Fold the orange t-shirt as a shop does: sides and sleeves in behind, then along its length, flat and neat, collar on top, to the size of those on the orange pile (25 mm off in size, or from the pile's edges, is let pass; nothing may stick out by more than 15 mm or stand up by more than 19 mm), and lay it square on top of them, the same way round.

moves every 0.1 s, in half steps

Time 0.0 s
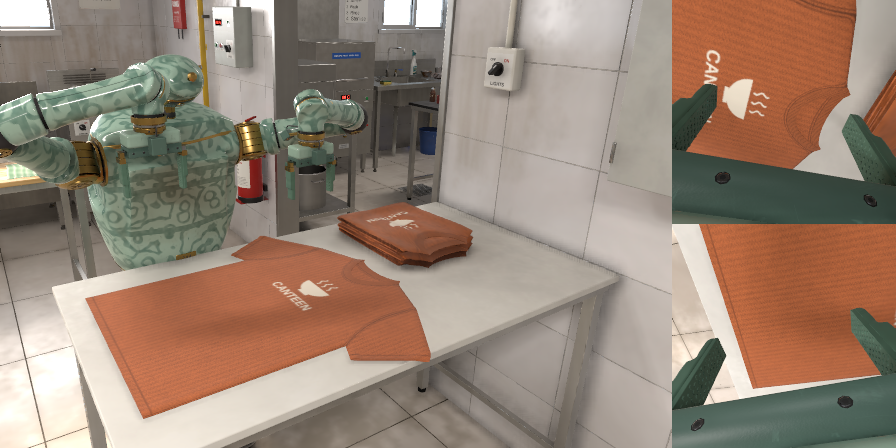C522 R405596529500600500579500562110e339560505 L484615587500600501579499561110e512577652

hold
R498500499500502500500 L501500498500502500500
R499502494500504500497 L505500497500504500497
R500506487500508500500 L509502495500508500500
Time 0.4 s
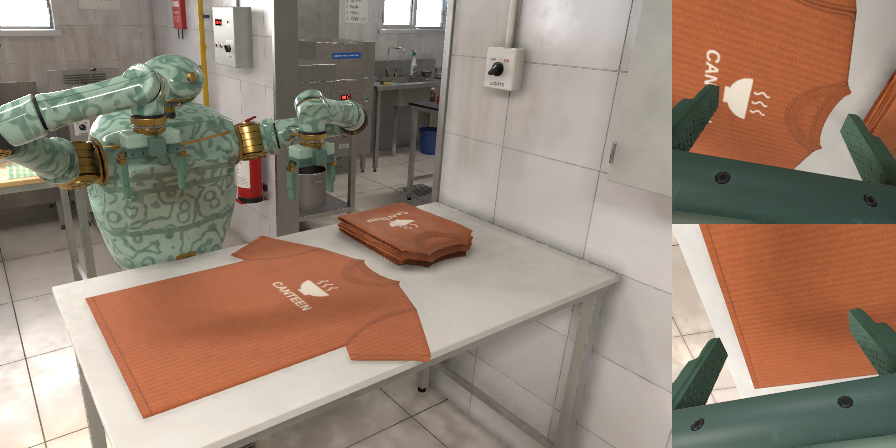C522 R405596528500600500580500560107e338560505 L485616586500600501580499560107e512577651

R498508480500510500500 L515504491500510500500
R497512475500514500500 L520506488500514500500
R498516470500518500494 L524506486500518500494
R498518465500522500500 L529508483500522500500
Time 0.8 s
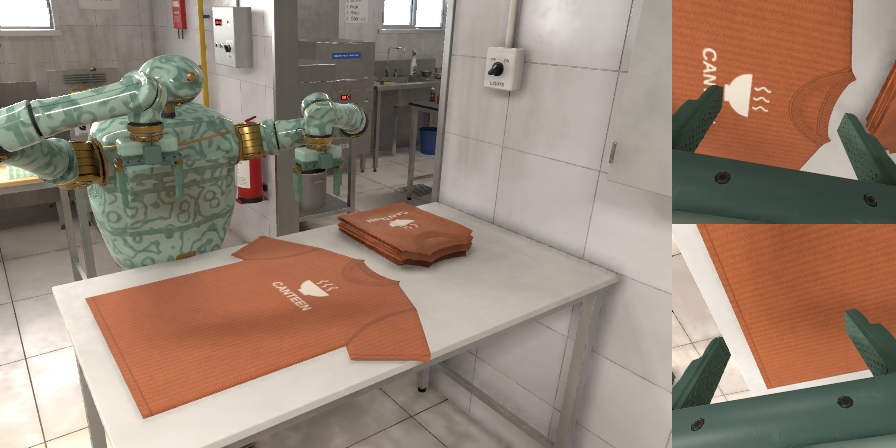C522 R405599522500600501586500551101e337562504 L490617584500600501587500550101e513579650

R497520459500526500496 L533510478498524499496
R497524453500528500500 L537512476498528499500
R498528449498530499495 L541514474498532499495
R499532445498534499500 L546516473500534500500
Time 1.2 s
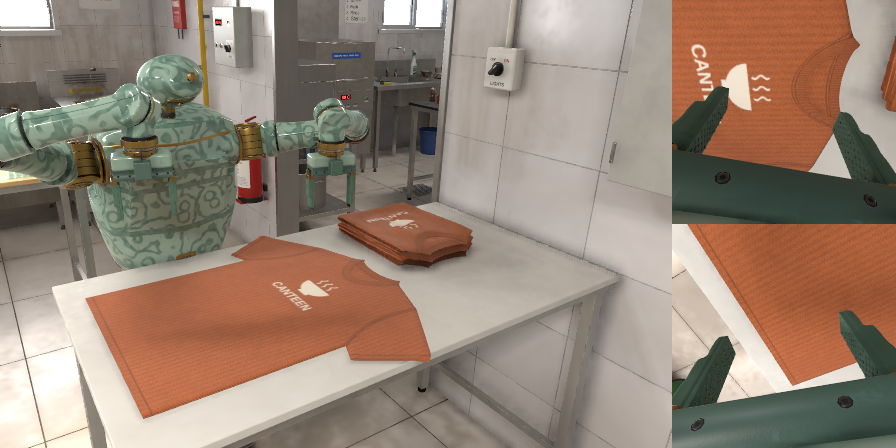C522 R404605512500600501595499531092e334566503 L498620578500600501595500530092e513583647

R498534442499536502495 L545518470501534498495
R498534442499536502500 L545518470500534497500
R499534445498534499495 L545518470498534499495
R497536446498534499500 L544520471498534499500
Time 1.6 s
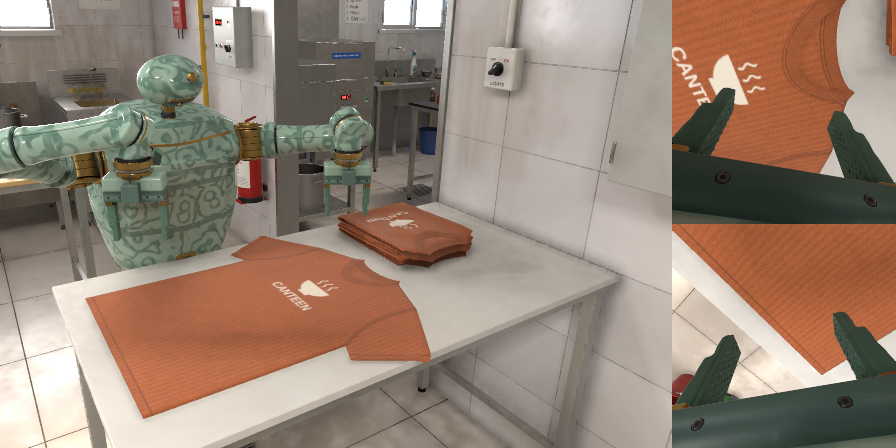C522 R404612500500600500600500506082e333571501 L508624572500600501600500505082e514588642

R497538446500536500496 L545524470498536499496e498538470
R500540446500536500500 L545524470498536499500
R502540447500534500495 L544526471498536499495
R500542449497534500500 L541526472498534499500
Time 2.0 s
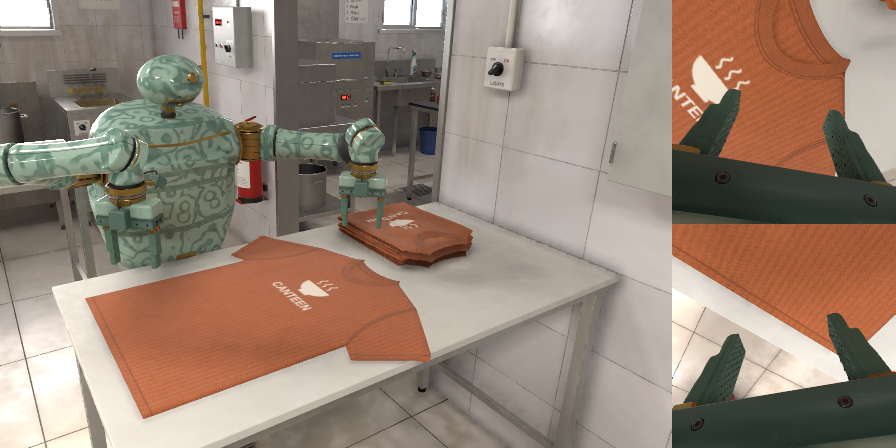C522 R405621488500600501598500480073e333576500 L517630565500600500598500479073e513595636

R499544450497536500495 L541528472498534499495
R501546452498536499500 L541530472500536497500
R502548453500536500495 L538532472500536497495
R503550456500536500500 L537534473498536499500
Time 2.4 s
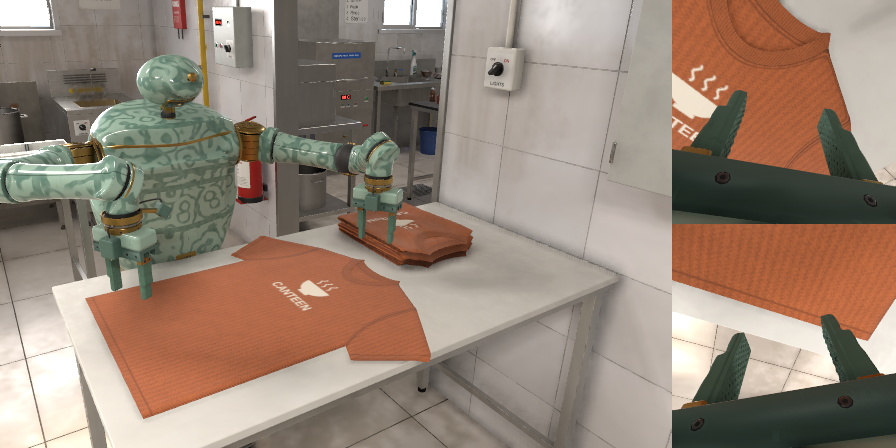C522 R405631478500600501589501455063e335581498 L525636559500600501589500455063e511602628

R503550458498536499496 L536536472498536499496
R503552461497534500500 L534538474498534499500
R503554464497534500496 L529540474500534497496e477536458
R504552470500532500500 L526540477500532497500
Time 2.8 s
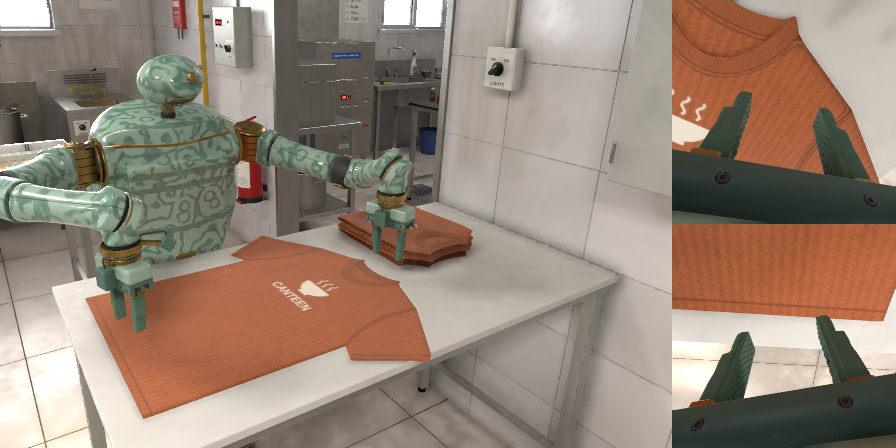C522 R406643470499600500575501434055e338588497 L532645554500600501575501434055e507609620

R505548475498530499500 L522538479498530499500
R504544483498526499500 L518534484498526499500
R503538487498522499496 L513530487498522499496
R503532490500518500500 L509524489498518499500
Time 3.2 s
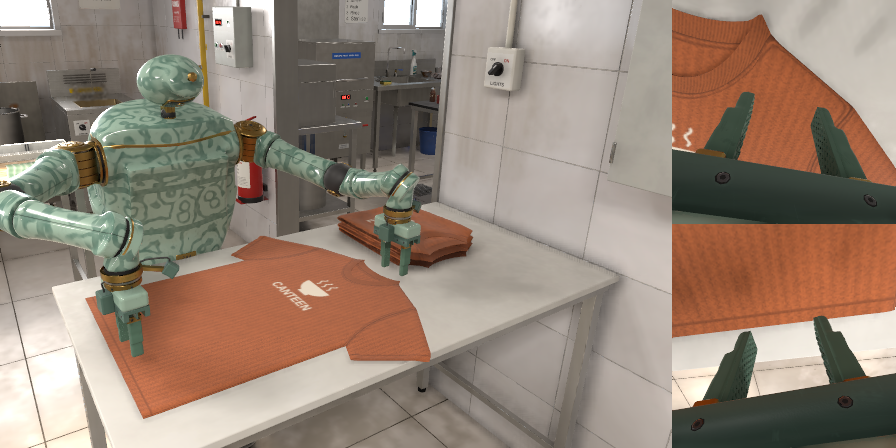C522 R407652466500600500561500421051e341593497 L536653551499600500562501421051e504612614

R503526493500514500500 L506522492498516499500
R503520497500512500500 L505516494500512497500
R501514498498508499500 L503510497500508497500
R500508500498504499500 L501504498
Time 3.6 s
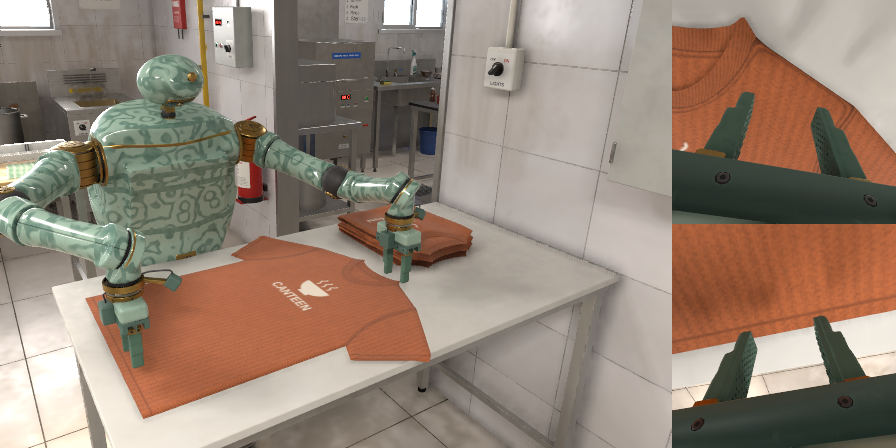C522 R407656465500600500555500417051e342596497 L537656550500600500555500417051e502614612

R500502500
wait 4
R499498502
hold
R499496502
L499498502
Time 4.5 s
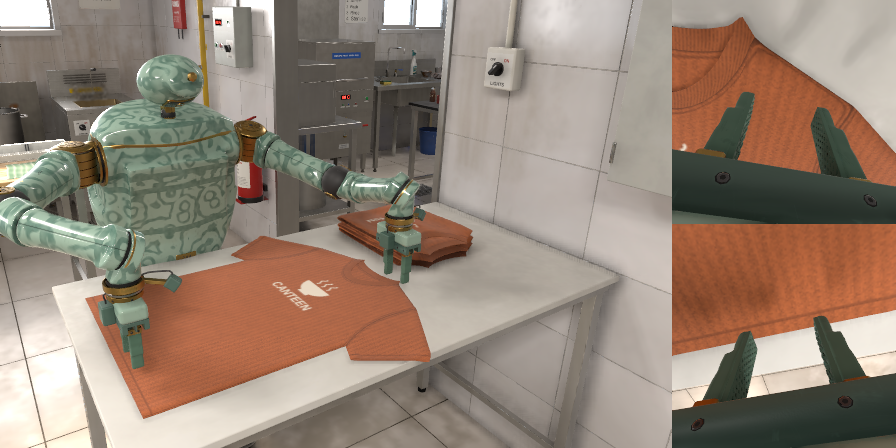C522 R408656465500600500555500417051e342596497 L537656550501600500555500417051e502614612

R499498502
hold
R499500502
R500506500 L500504500499502502500
R500512500 L500510500
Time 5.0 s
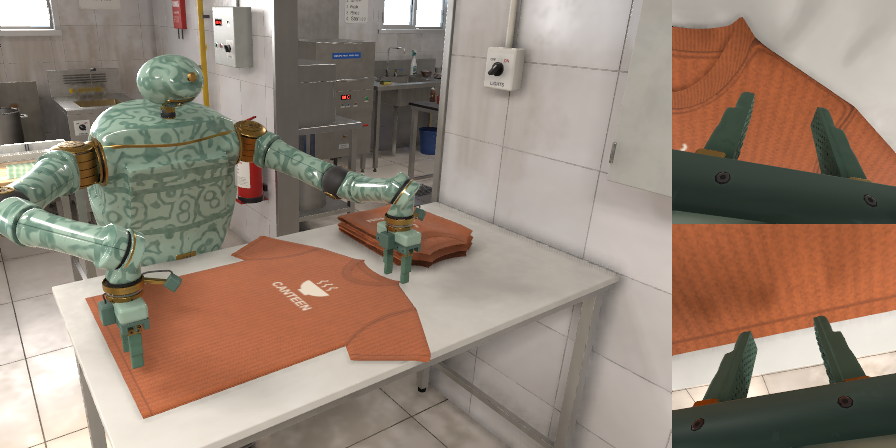C522 R407657465500600500555500417051e342597497 L537656550500600500555500416051e502614612

R501520498500502500500 L500520500
R500522497 L500524497
R500526497 L500526497
R501526498 L500526497
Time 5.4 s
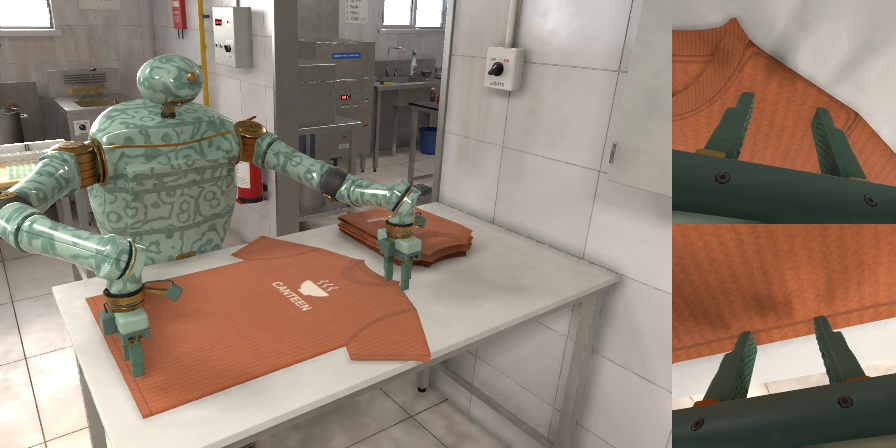C522 R408661464500600500554500416051e343599497 L537661549500600500555500416051e501616612

R500520500 L498520499
R500514500 L498514499
L500506500500500500500
hold
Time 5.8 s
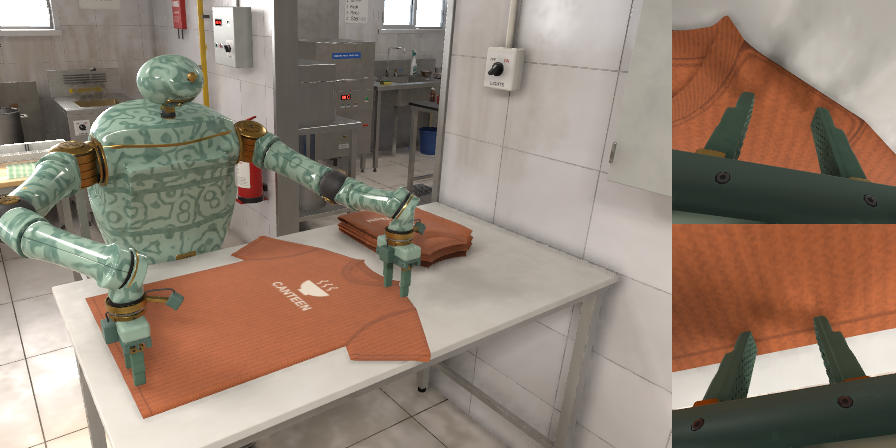C522 R408665464500600500554500416051e344601497 L537665549500600500555500416051e500617611

hold
hold
R497500500
R500504500 L499502502
R500506500 L499506502
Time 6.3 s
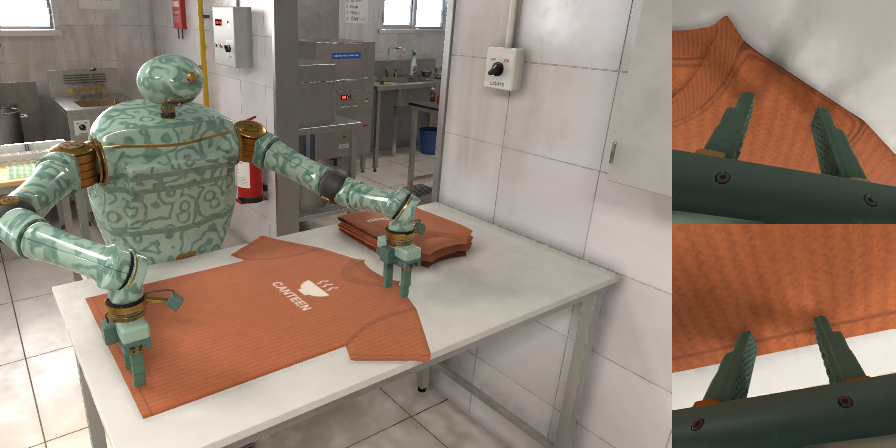C522 R408666464500600500554500416051e343601497 L537665549500600500555500416051e500617611

R499506502 L500506500
R499504502 L500506500
R499504502 L499504502
R500506500499500502497 L499506502
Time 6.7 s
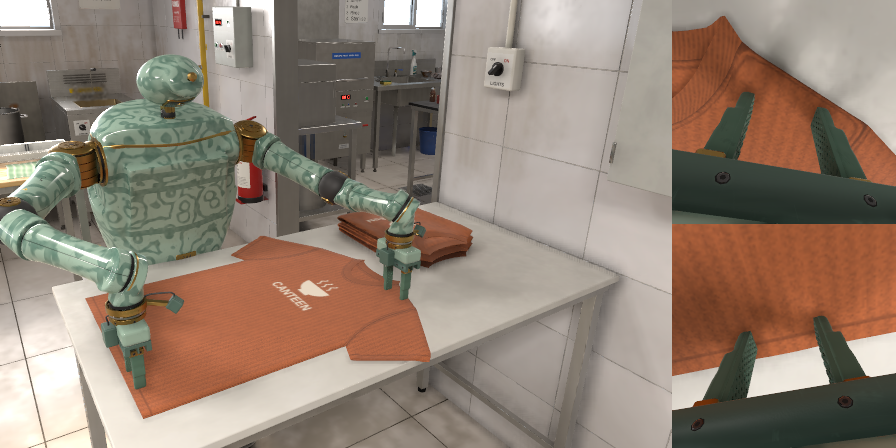C522 R408667464500600500554500416051e344602498 L537667549500600500554500416051e500617611

R499506502499500502496 L499506502
R499506502 L500506500
R499506502500500500503 L500506500500500500497
hold
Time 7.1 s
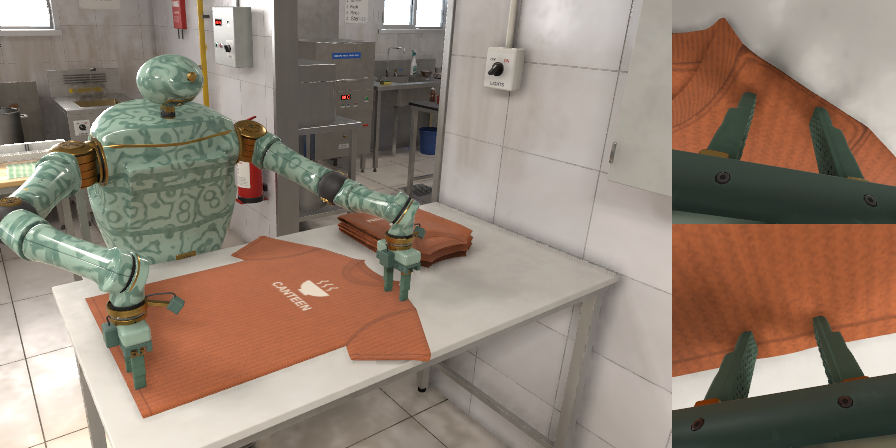C522 R408667464500600499554499416050e344602498 L537668549500600500555500416048e500618611

hold
L500504500
hold
hold
R499506502502500501493 L500504500500500500495
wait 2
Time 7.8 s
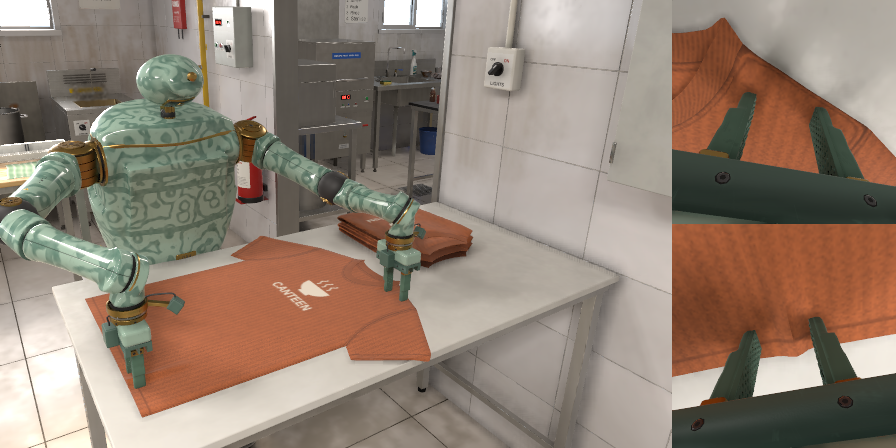C522 R408667464499600500554500416043e344602498 L537668549499600500555500416048e500618611

hold
L500506500
hold
hold
hold
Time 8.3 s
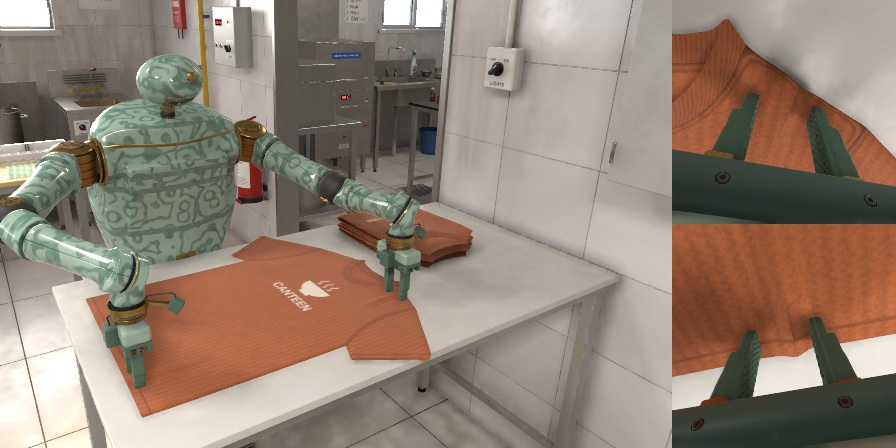C522 R408667464500600500554500416043e344602498 L537668549499600500555500416043e500618611

R500506500500500500494 L500506500500500500494
hold
hold
hold
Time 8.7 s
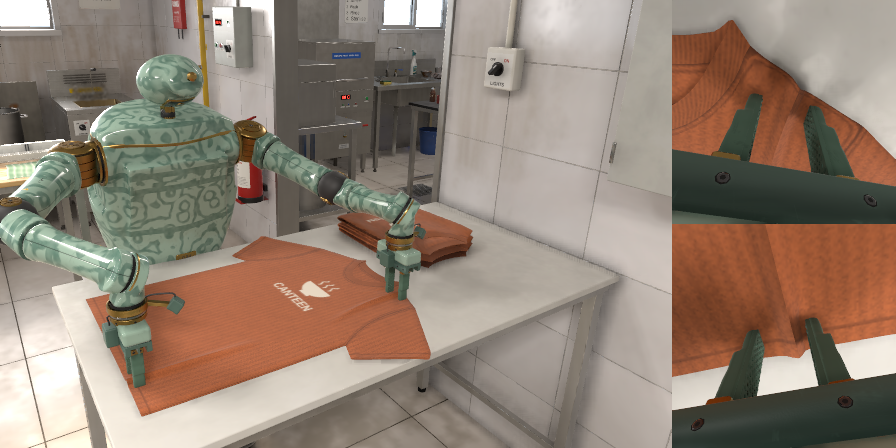C522 R408667464500600499554500416038e344602498 L537668549499600500555500416038e500618610

R500506500502500501494 L500504500500500500494
hold
R499506502500500500495 L500506500500500500494
hold
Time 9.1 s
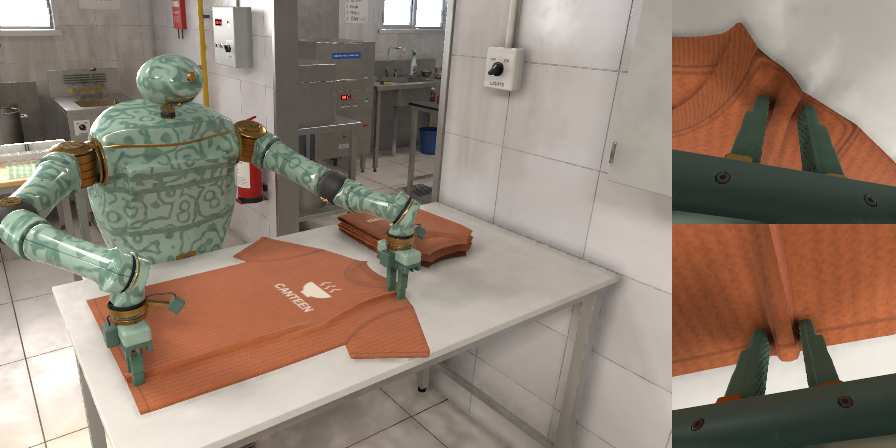C522 R408667464500600499554500416027e344602498 L537668549499600500555500416026e500618610

R497506500500500500493 L499506502500502500494
hold
R498506499502500501495 L500506500500500500494
hold
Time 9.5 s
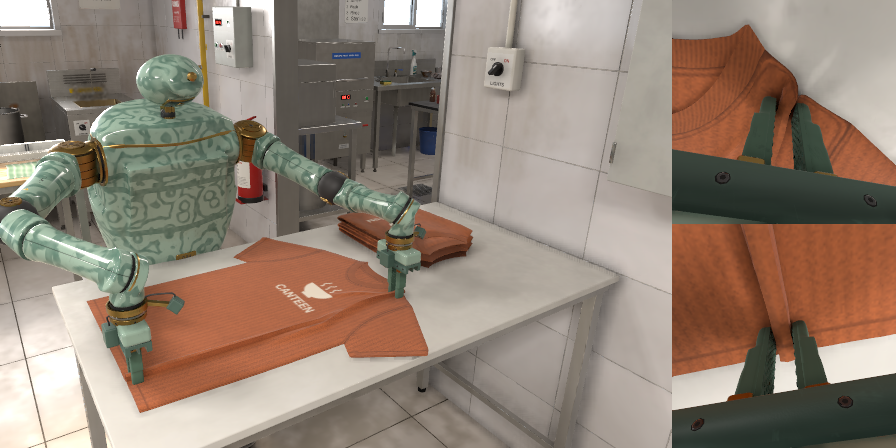C522 R408667464500600500554500416016e344602498 L537668549499600500554500416016e500618611

R500506500500500500493 L500506500500500500494
hold
R499506502500500500497 L499506502500500500496
hold
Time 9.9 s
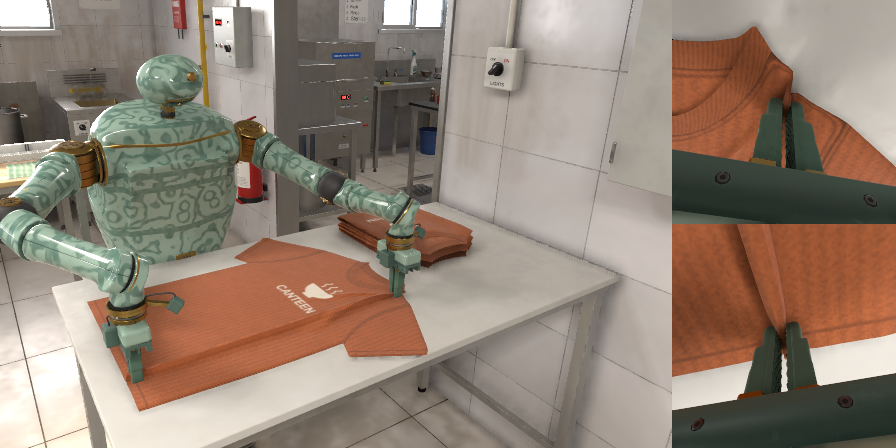C522 R408667464500600500554500416007e344602498 L537668549499600500554500416005e500618611

hold
hold
hold
hold
hold
hold
hold
R499508502
hold
R499506502
hold
hold
hold
hold
hold
hold
hold
hold
hold
R499508502
hold
R499506502
hold
hold
hold
hold
hold
hold
hold
R499508502
hold
R499506502
hold
hold
hold
hold
hold
hold
hold
R499508502
hold
R499506502
hold
hold
hold
hold
hold
hold
R499508502
hold
R499506502
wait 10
R499504502 L499502502
R497498503 L499498502
R495492506 L496492505
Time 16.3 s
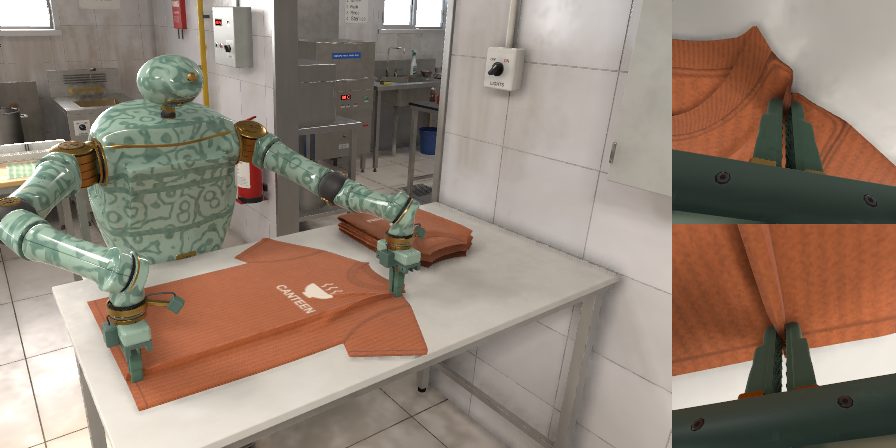C522 R408667464500600500554500416006e344602497 L537667549499600500554500416005e500618611

R494484508 L495482509
R492474509 L493476512
R491470514 L491472514
R487468516500500500495 L489468517
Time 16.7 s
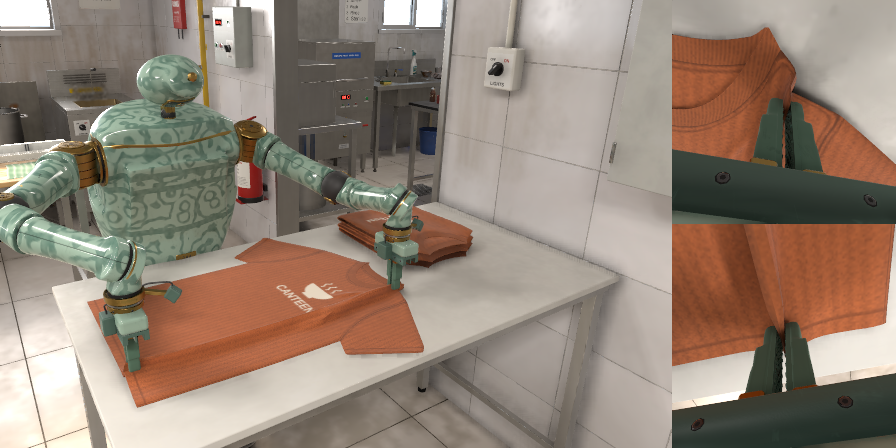C522 R406662467500600500554500416005e341599497 L536662551499600500554500416005e502618614

R485466519 L488464521
R484460526 L484460526
R482458529 L482458529500500500495
R480454530 L479454532
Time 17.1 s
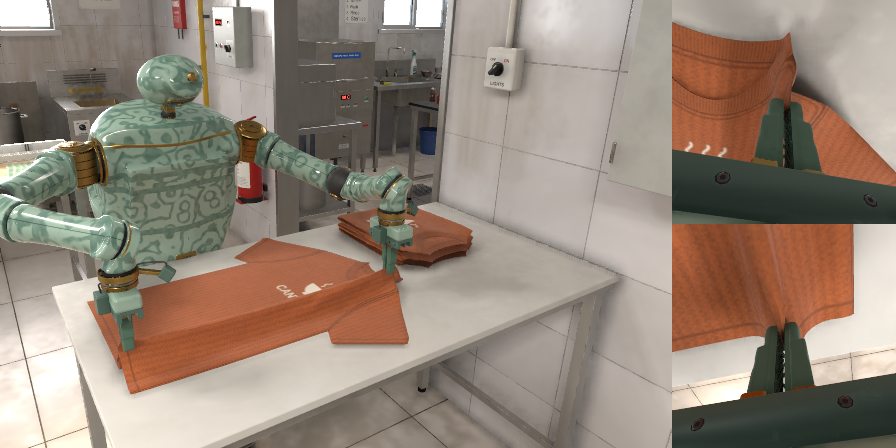C522 R403653471500600499554499416004e335595497 L532654556500600499554500416003e505617621

R479454532 L479454532
R478454534502500501500 L478454534502500501500
R478454534 L478454534
R477456535 L477454535
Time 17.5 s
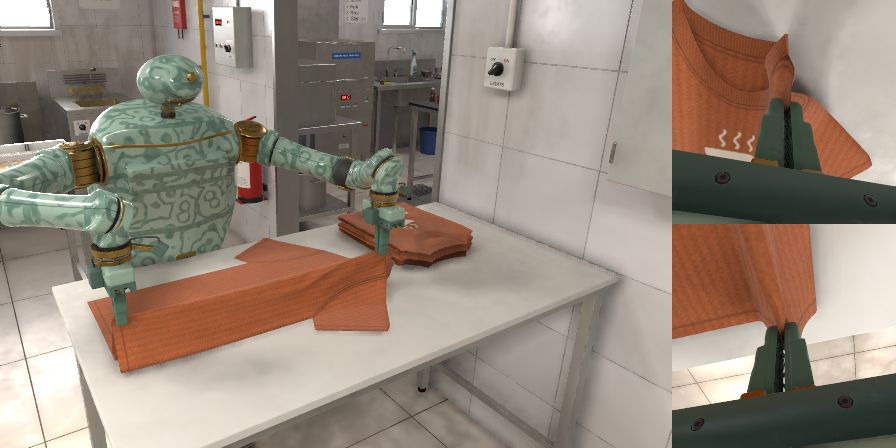C522 R398644478500600500554500416004e329591498 L528644563500600500554500416003e509613629

R477454535 L477454535e520456542
R478456534 L478454536
R478456534 L478454536
R477456535 L477456535e511456537
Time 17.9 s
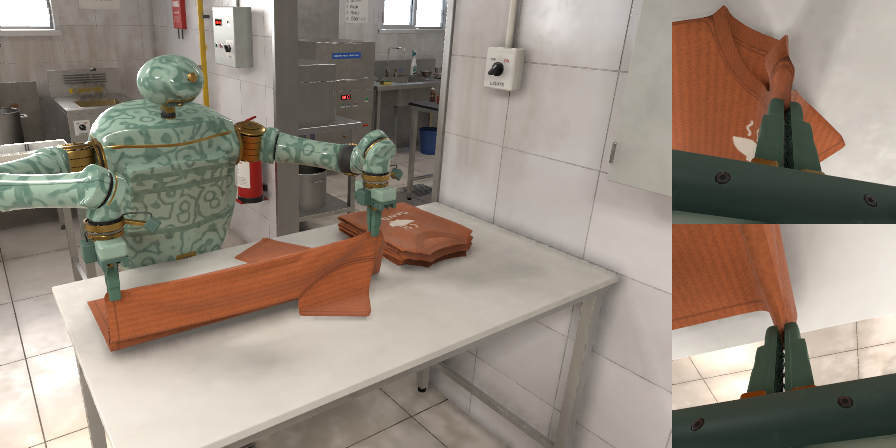C522 R393634485500600500555500416004e323587499 L523635570500600500554500416003e513605638

R477456535 L477456535e508454538
R475458537 L477454535
R475458537 L475454537
R477456535 L475456537e503456538
